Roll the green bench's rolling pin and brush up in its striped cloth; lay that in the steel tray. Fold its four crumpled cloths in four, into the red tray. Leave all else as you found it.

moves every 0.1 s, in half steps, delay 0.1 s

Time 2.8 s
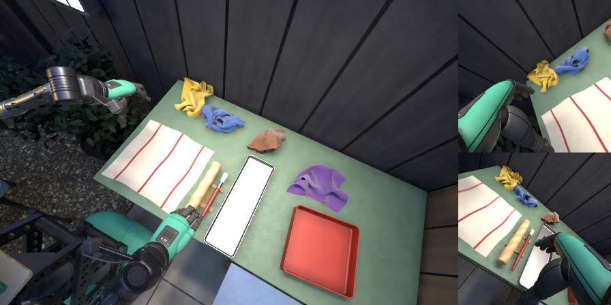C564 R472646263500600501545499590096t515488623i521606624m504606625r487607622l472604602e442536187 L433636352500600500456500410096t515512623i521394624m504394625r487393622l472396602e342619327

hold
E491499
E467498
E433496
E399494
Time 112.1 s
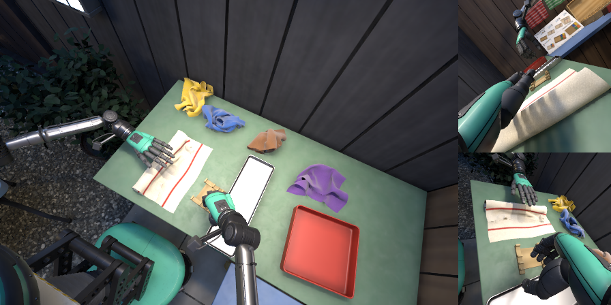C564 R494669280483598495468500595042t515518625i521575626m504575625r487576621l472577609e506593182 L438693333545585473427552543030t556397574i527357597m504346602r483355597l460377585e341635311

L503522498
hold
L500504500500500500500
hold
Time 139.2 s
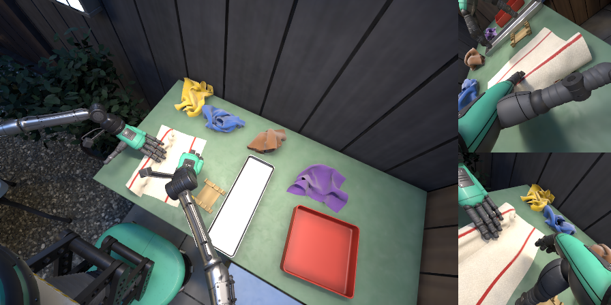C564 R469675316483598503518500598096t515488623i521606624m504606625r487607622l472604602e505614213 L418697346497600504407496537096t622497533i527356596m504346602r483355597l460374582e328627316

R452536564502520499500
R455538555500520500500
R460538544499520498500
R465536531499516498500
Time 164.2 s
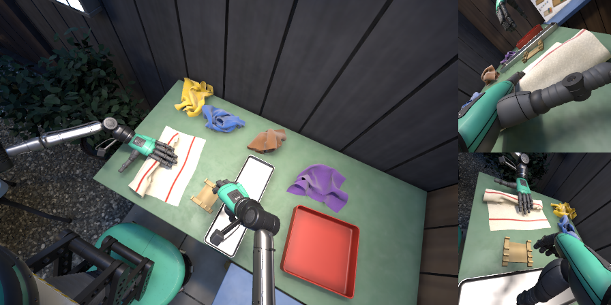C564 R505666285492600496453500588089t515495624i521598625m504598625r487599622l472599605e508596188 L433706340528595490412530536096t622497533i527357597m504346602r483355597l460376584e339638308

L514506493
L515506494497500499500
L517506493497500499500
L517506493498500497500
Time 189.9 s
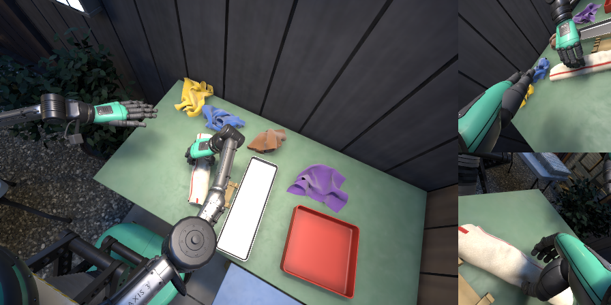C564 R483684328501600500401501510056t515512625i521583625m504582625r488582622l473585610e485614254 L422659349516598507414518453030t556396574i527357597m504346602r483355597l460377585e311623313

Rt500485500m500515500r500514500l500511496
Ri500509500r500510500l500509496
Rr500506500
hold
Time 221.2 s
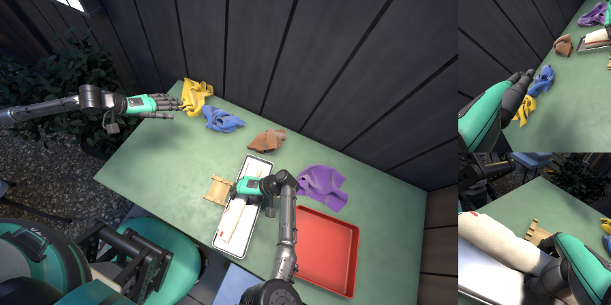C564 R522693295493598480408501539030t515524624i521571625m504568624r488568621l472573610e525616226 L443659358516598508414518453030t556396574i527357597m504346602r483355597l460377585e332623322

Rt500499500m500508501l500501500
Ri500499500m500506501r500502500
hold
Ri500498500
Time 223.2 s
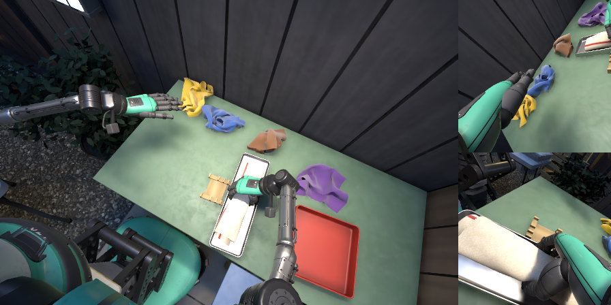C564 R522693295493598480408501539050t516516625i521582626m504580625r488578622l472579609e525616226 L443659358516598508414518453030t556396574i527357597m504346602r483355597l460377585e332623322

Rt500507499i500494499
Rt500505499i500495499l500498500
Rt500504500i500496500m500501500
Rt500504500i500497500
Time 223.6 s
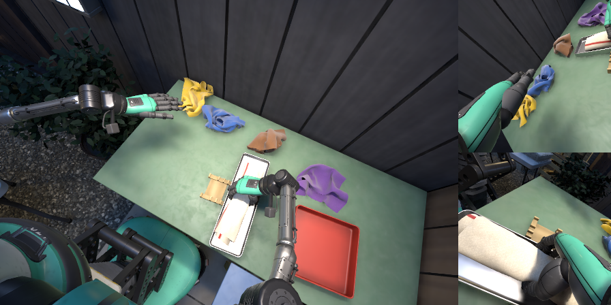C564 R522693295493598480408501539049t516516624i521581625m504579625r488576622l472578609e525616226 L443659358516598508414518453030t556396574i527357597m504346602r483355597l460377585e332623322

Rt500503500
Ri500498500
R500502500t499502500
hold
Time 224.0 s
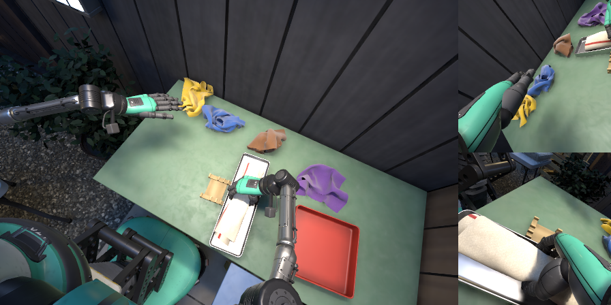C564 R522693295493598480408501539050t516516625i521581626m504580625r488576622l472577609e525616226 L443659358516598508414518453030t556396574i527357597m504346602r483355597l460377585e332623322

hold
hold
hold
Ri500499500
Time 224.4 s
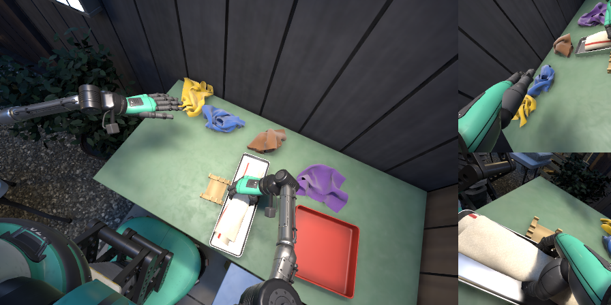C564 R522693295493598480408501539050t515516625i521580626m504580625r488576622l472577609e525616226 L443659358516598508414518453030t556396574i527357597m504346602r483355597l460377585e332623322

R499500498t500500499i500500499m500502500r500501500l500502500
R499498498t500496500i500503500m500504500r500507500l500505501
R499494498t500492500i500505500m500506500l500511500
R500488500t500493500i500505500m500506500r500508500
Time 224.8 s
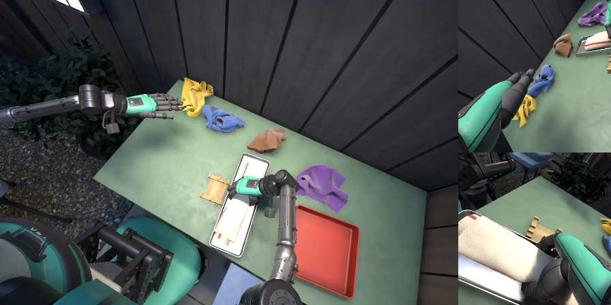C564 R522693295493598480408501539052t515514624i521582625m504581625r488577622l472580610e525616226 L443659358516598507414518453030t556396574i527357597m504346602r483355597l460377585e332623322

R500484500i500503500r500507500
R498482501m500504500r500504500
R500480500m500501500
R500474500
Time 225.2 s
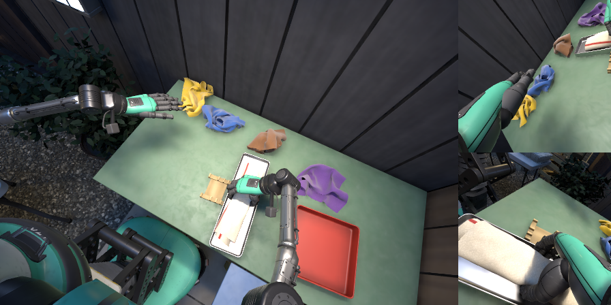C564 R521690295493598480408501539065t515507624i521587625m504587625r488587622l472589609e525615225 L443659358516598508414518453030t556396574i527357597m504346602r483355597l460377585e332623322

R499470498503500501500m500499500
R493464500506502498500
R486460500511504498500
R481458501512504497500
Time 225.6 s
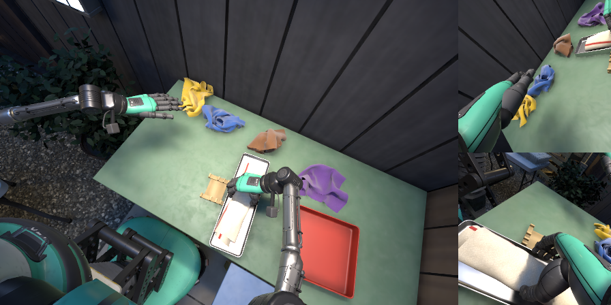C564 R521684295494598483408501539065t515507624i521587625m504587625r488587622l472589609e527613222 L443659358516598507414518453030t556396574i527357597m504346602r483355597l460377585e332623322

R481460501512504497500
R482466502509502496500
R487476502506502498500
R491488501
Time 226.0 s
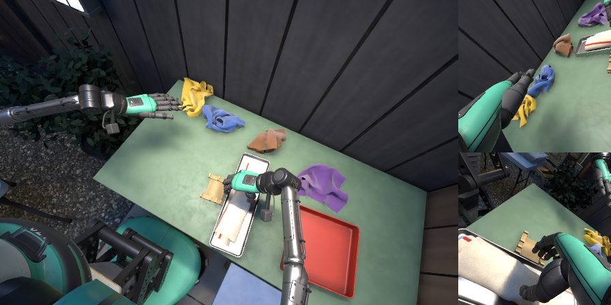C564 R517677296496599490409500541065t515507624i521587625m504587625r488587622l472589609e528609214 L443659358516598507414518453030t556396574i527357597m504346602r483355597l460377585e332623322

hold
hold
hold
R492502503502500499500t500505500i500495500m500495500r500495500l500497500
R483504507
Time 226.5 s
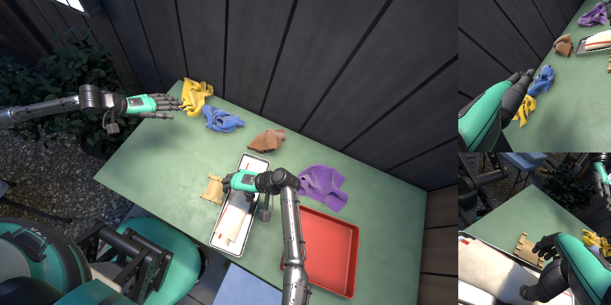C564 R516675296496600492409500542064t515507624i521586625m504586625r488587622l472588609e528608214 L443659358516598507414518453030t556396574i527357597m504346602r483355597l460377585e332623322

R472506512504500499500t500505500i500495500m500495500r500495500l500497500
R462510516506500498500t500504500i500495500m500495500r500495500l500496500
R456516518507500496500t500504500i500495500m500495500r500495500
R454518517508500497500t500504500i500495500m500495500r500495500l500497500e499504506
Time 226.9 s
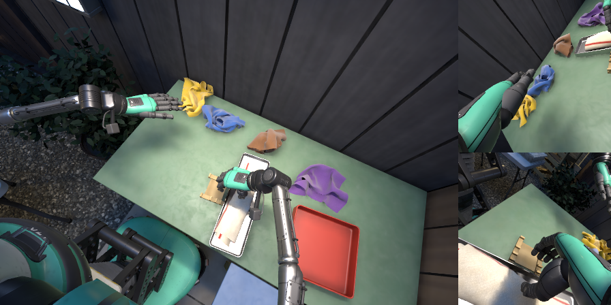C564 R510677299497600495409500542051t515513624i521579625m504579625r488579622l473583610e528609214 L443659358516598508414518453030t556396574i527357597m504346602r483355597l460377585e332623322

R457522515508500497500t500504500i500495500m500495500r500495500l500497500
R461522514508500497500t500504500i500495500m500495500r500495500l500497500
R463528513t500504500i500495500m500495500r500495500l500497500
R466530511t500504500i500495500m500495500r500495500l500497500
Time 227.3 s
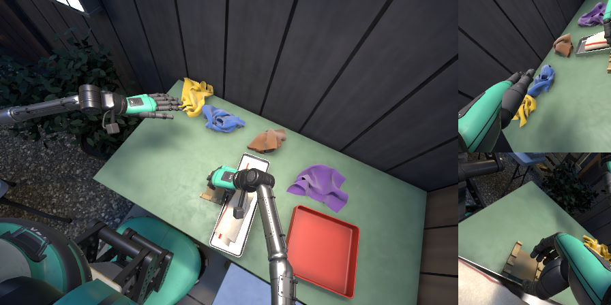C564 R502681302499600499409500542041t515518624i521574625m504574625r488574622l473579610e528611215 L443659358516598507414518453030t556396574i527357597m504346602r483355597l460377585e332623322

R472534509502500499500t500504500i500495500m500495500r500495500l500497500
R479534505t500504500i500495500m500495500r500495500l500497500
R489532502t500504500i500495500m500495500r500495500l500497500
R496528501t500505500i500495500m500495500r500495500l500497500
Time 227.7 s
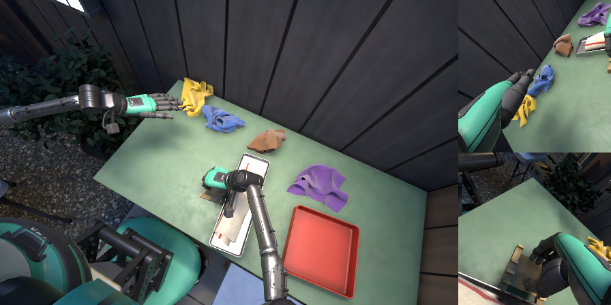C564 R496689304500600500409500542029t515523624i521567625m504567625r488567622l473575610e526614218 L443659358516598508414518453030t556396574i527357597m504346602r483355597l460377585e332623322

R497524499t500505500i500495500m500495500r500495500l500496500
R499518498t500505500i500494500m500495500r500495500
R500514500t500505500i500494500m500495500r500495500l500496500
R500508500t500505500i500495500m500495500r500495500l500495500
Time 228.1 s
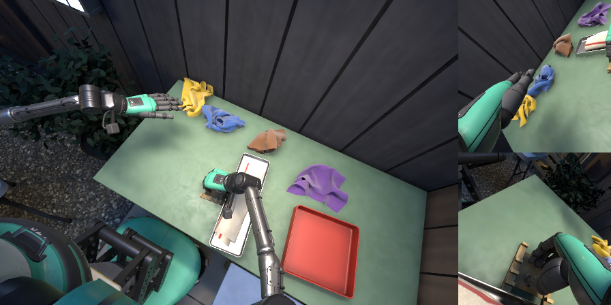C564 R496693304500600500409500542018t515528624i521561626m504561625r488561622l473572610e525617219 L443659358516598508414518453030t556396574i527357597m504346602r483355597l460377585e332623322

R500504500t499505500l500495500
Rt499506500l500494500
Rt499506500l500494500
Rt500507498i500497499m500499500l500493500
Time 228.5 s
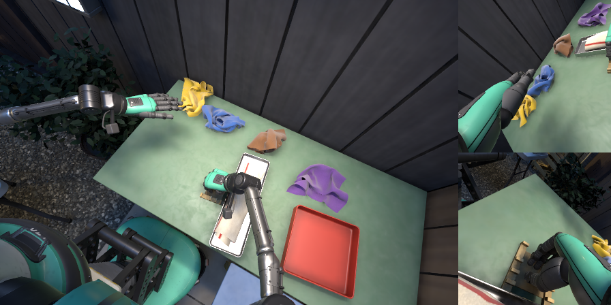C564 R496694304500600500409500542009t516532625i521556626m504556625r488556622l473564610e525617219 L443659358516598508414518453030t556396574i527357597m504346602r483355597l460377585e332623322

Rt501516494i499493497m500496498
R495504496t500504499i500501500m499500500
R493502493t499499501i500503501m500501501
R490502490i501504502m500502501
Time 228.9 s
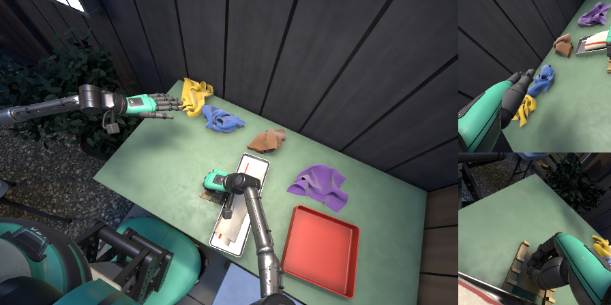C564 R496694304500600500409500542000t515540623i521553624m504554624r488556622l473559610e525617219 L443659358516598507414518453030t556396574i527357597m504346602r483355597l460377585e332623322

R487504485498502501500t500498501i501503501
R485504478t501498501
R484506477500502500500i500503501
R481506476500502500500
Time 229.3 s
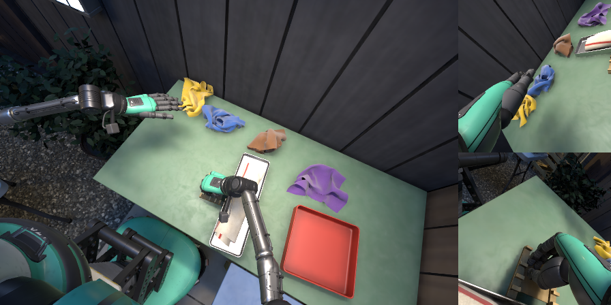C564 R493694301500600500410500543002t514539624i521555625m504556625r488556622l473559610e525617217 L443659358516598508414518453030t556396574i527357597m504346602r483355597l460377585e332623322

R480508475498502501500t502498501
R483508475498502501500t503498501
R485508478498502501500
R489508483t504498501
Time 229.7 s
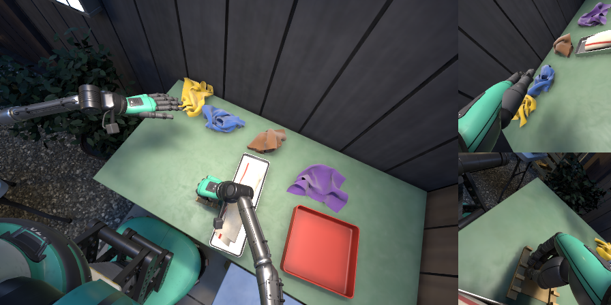C564 R490694298500600501410500544002t513538624i521555625m504556625r488556622l473559610e526615213 L443659358516598508414518453030t556396574i527357597m504346602r483355597l460377585e332623322

R491510487
Ri500503500
R497510492t505498500
hold
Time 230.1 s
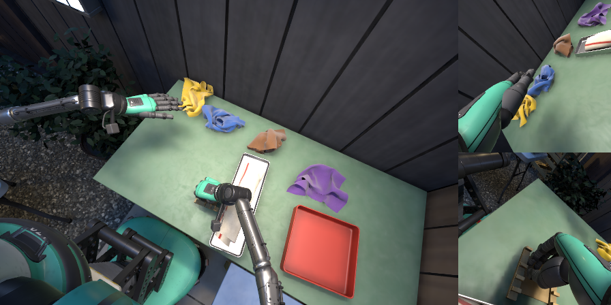C564 R489694296500600500410500545003t514538625i521557625m504556625r488556622l473559610e526615212 L443659358516598508414518453030t556396574i527357597m504346602r483355597l460377585e332623322

hold
R498508494i500501501
Rt503494501i500505501m500504500r500504500l500504500
R499504496t503487500i501512500m500510500r500508500l500509500
R501498497t502479500i501520500m500514500r500509499l501509500
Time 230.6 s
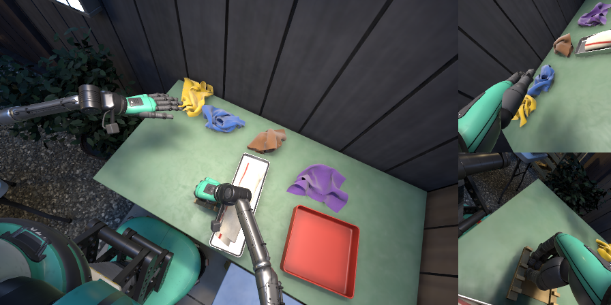C564 R488694296500600500410500545006t517537624i521557625m504558625r488558622l473561610e526615212 L443659358516598507414518453030t556396574i527357597m504346602r483355597l460377585e332623322

R503486501t501473499i501525499m500516500r500512500l500513500
R505470504500502500500t499477499i500523498m500514500r500515500l500513500e506482498
R511454505500512500500t497492500i499507500m500510500r500514500l499512499
R518442505500524500500t497502501i499498501l499508499
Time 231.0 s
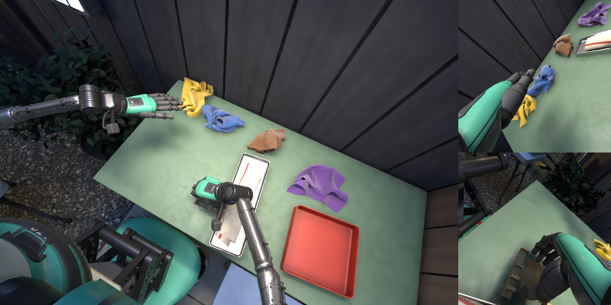C564 R489690296500600500411500546058t518508623i522586624m504577625r488575622l473577610e527614211 L443659358516598508414518453030t556396574i527357597m504346602r483355597l460377585e332623322

R529432500500530500500i500494501
R539426493500532500500t499504500l500502500
R545426489500530500500
R545430489500526500500
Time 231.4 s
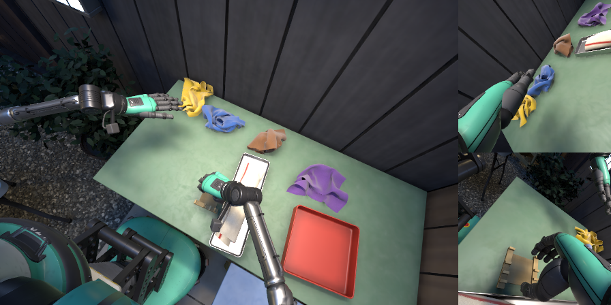C564 R496676295500600500423500563053t515513624i521581625m504580625r488581621l472583609e528605204 L443659358516598507414518453030t556396574i527357597m504346602r483355597l460377585e332623322

R539442490498518501500
R529458493498512501500
R517478496
R506492498499502498500
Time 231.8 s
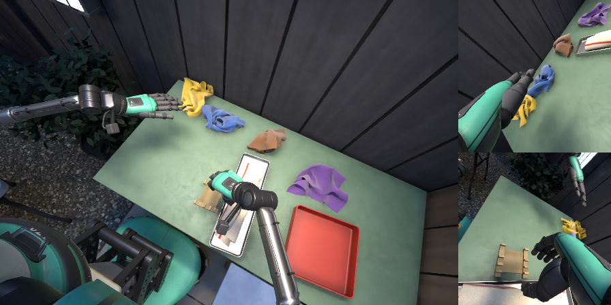C564 R503665293499600500431499572052t515513624i521581625m504580625r488581621l473583609e529598197 L443659358516598507414518453030t556396574i527357597m504346602r483355597l460377585e332623322

hold
hold
hold
Lt510507504i499504506m500503503r500501501
Lt522532520i497511512m500513511r501506506l501501502
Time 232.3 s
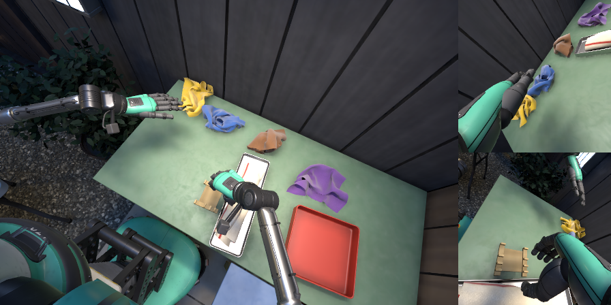C564 R503665293500600499431500573052t515513624i521581625m504580625r488581621l473583609e529597197 L443659358516598508414518453030t556396574i527357597m504346602r483355597l460377585e332623322

Lt514562538i495526521m500528518r502516514l503505506
Lt480584545i496527520m500534518r503523518l507511512
Lt441584530m499526511r504528517l509512512
Lt450554512i499509505m499517505r503520510l508513510
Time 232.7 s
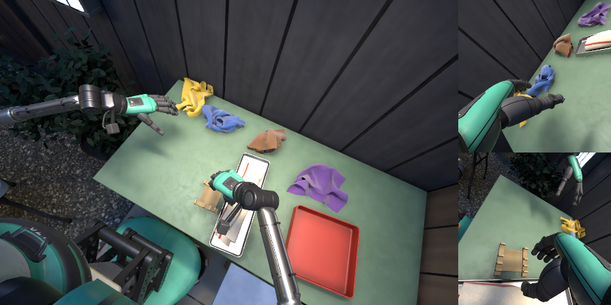C564 R503665293500600499431500573052t515513624i521581625m504580625r488581621l473583609e529597197 L443659358516598508414518453073t562469620i522384619m504379622r485375614l465384594e332623322

Lt468527500i499508504m500511502r502513505
Lt487511497r500506502l502505503
Ll501503502
Lt497497501i500506502m500503500r500503500
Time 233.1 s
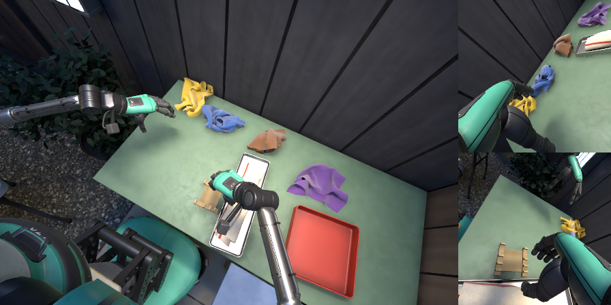C564 R503665293500600499431500573052t515513624i521581625m504580625r488581621l473583609e529597197 L443659358516598508414518453096t518509624i521393624m504393625r488392621l471395601e332623322

L500500510500496500500t499488501i500511501m500508500r500508500l501505503
L501500523502492499500t500486501i500515501m500512500r500512500l501508504
L504502541502486499500t500490500i500511500m500511500r500512500
L504504555503480498500t500491500i500510500m500511500r500511500l500505503
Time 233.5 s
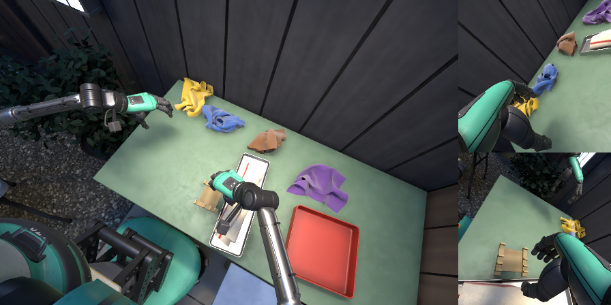C564 R503665293500600499431500573052t515513624i521581625m504580625r488581621l473583609e529597197 L443659360516598508415518451082t515500625i521406626m504401626r487401622l472401605e333623322

L504508567503474498500t500490500i500511500m500512500r500512500l500507503
L506512576505472497500t500489500i500510500m500512500r500512500l500512503
L508516576505470497500t500498500i500504500m500506500r500505500
L509520574505468497500t500498500i500503500m500505500r500505500l500506500
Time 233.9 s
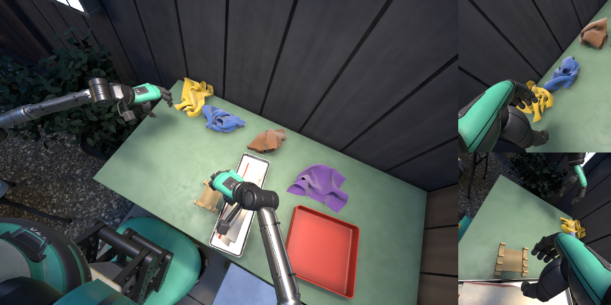C564 R503665293500600499431500573052t515513624i521581625m504580625r488581621l473583609e529597197 L444661376516598513426521436053t515487625i521420626m504418626r487418622l472414609e338625323

L509524571505468497500t500498500l500504500
L509526571505468497500m500503500
L512534567506468498500t500500499i500501500
L511544563504468499500t500499500
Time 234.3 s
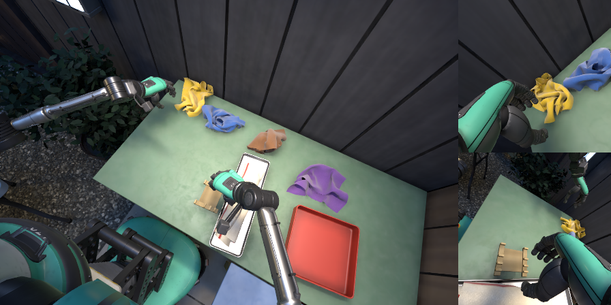C564 R503665293500600499431500573052t515513624i521581625m504580625r488581621l473583609e529597197 L446667391514597519443524421049t515485625i521422626m504421626r487421622l472419609e348629323

L511550555504472499500t500499500
L510548547503474498500
L506542534502480499500i500499500
L505530525503486501500
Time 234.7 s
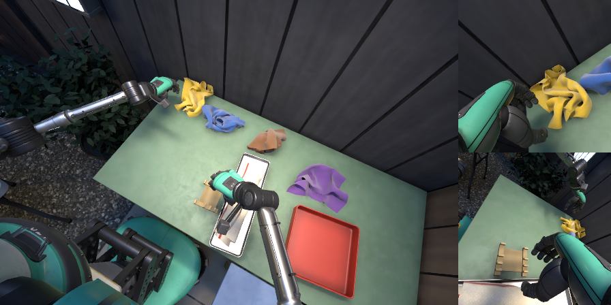C564 R503665293500600499431500573052t515513624i521581625m504580625r488581621l473583609e529597197 L448677402511597522460525412048t515485625i521422626m504422626r487421622l472419609e360631322

L503516515503492501500e520498501
L502506503e507496503
hold
hold
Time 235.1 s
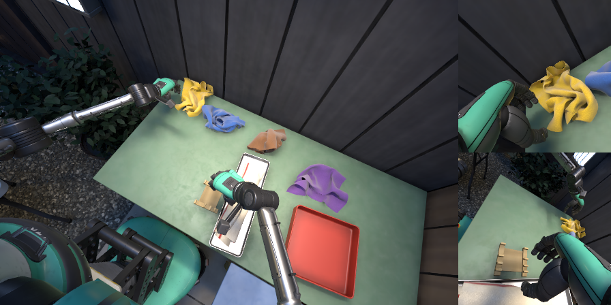C564 R503665293500600499431500573052t515513624i521581625m504580625r488581621l473583609e529598197 L449680404509597524464526410048t515485625i521422626m504422626r487421622l472419609e365631322

L500506500498496501500t500498500i500502500m500502500r500502500
L501512502494492502500i500501500m500501500r500505500l500505500
L503520501491490501500t500494499i500504499m500502499
L503526501489486502500t500498500i500503500m500503500r500502500l500500499
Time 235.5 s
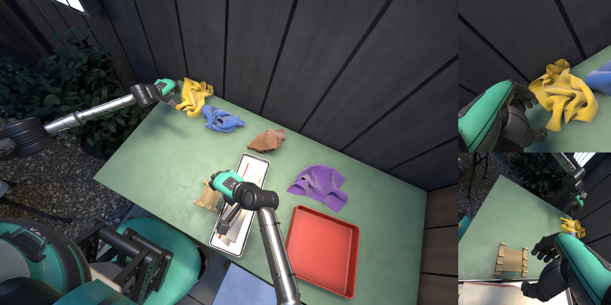C564 R503665293500600499431500573052t515513624i521581625m504580625r488581621l473583609e529597197 L449682404508597522467523408045t515483625i521423626m504423626r487424622l472422609e367631322

L504532502486482505500t500499500i500501500m500501500r500501500l500501500
L504532502485482506500t500495499i500503500m500502500
L503532501489486505500t500499500i500501500m500501500
L500530500t500495500i500503500m500502500
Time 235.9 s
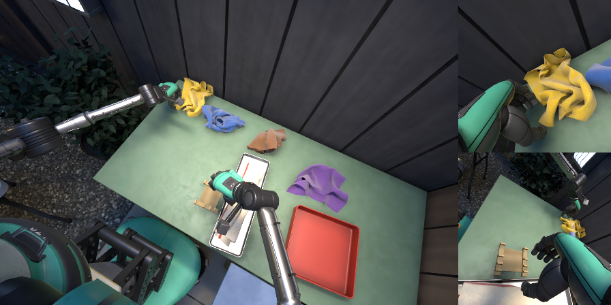C564 R503665293500600499431500573052t515513624i521581625m504580625r488581621l473583609e529597197 L449689404503599512477513403038t515478624i521426625m504425625r488426622l472424609e375630321

L500524500498498501500t500501500i500501500
L500518500498498501500t500501500
L500512500i500499500
L500508500500498500500
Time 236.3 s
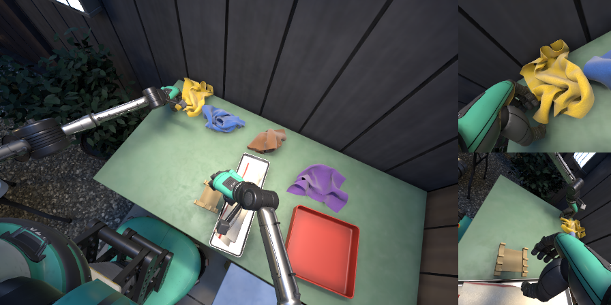C564 R503665293500600499431500573052t515513624i521581625m504580625r488581621l473583609e529597197 L449693404502599511480511403036t515479624i521428625m504427625r488426622l472424609e380629320

L500506500
hold
hold
Lt500498500i500503500m500503500r500503500l500502500
Lt500496500i500505500m500505500r500505500l500504500
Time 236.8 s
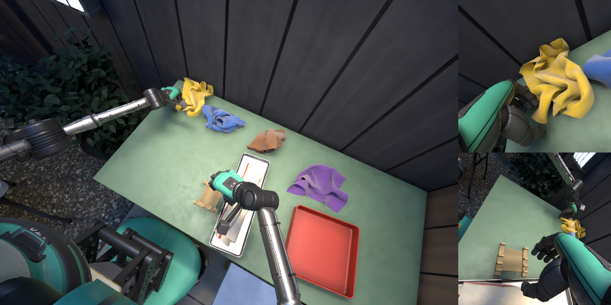C564 R503665293500600499431500573052t515513624i521581625m504580625r488581621l473583609e529597197 L449694404502599511480511403037t515479624i521427625m504427625r488426622l472424609e381629320

Lt500496500i500505500m500505500r500506500l500504500
Lt500496500i500505500m500505500r500506500l500505500
Lt500496500i500505500m500505500r500506500l500505500
Li500505500m500505500r500506500l500505500
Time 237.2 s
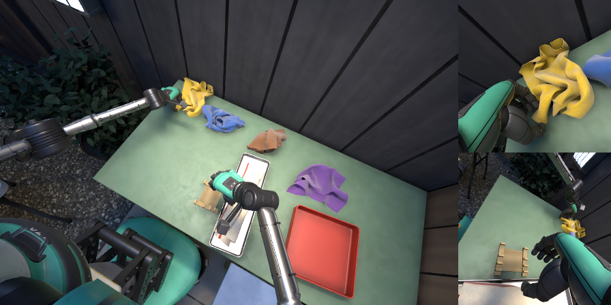C564 R503665293500600499431500573052t515513624i521581625m504580625r488581621l473583609e529597197 L449694404502599511480511403028t515475624i521432625m504433625r488433622l472429609e381629320

Lt500496500i500505500m500505500r500506500l500506500
Lt500496500i500505500m500505500r500506500l500506500
L500500500t500496500i500505500m500505500r500506500l501506500
L500502500t500496500i500505500m500505500r500506500l501506500
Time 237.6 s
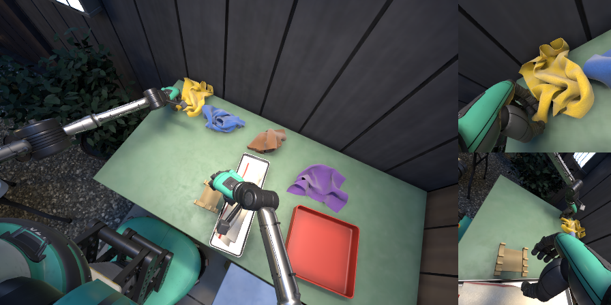C564 R503665293500600499431500573052t515513624i521581625m504580625r488581621l473583609e529597197 L449694404502599511480511403017t515471624i521439625m504439625r488440622l472436609e381629320

Lt500496500i500505500m500505500r500506500l500506500
Lt500495500i500506500m500505500r500506500l500506500
Lt500495500i500506500m500505500r500506500l500506500
L500502500t499495500i500506499m500505500r500505499l500506500
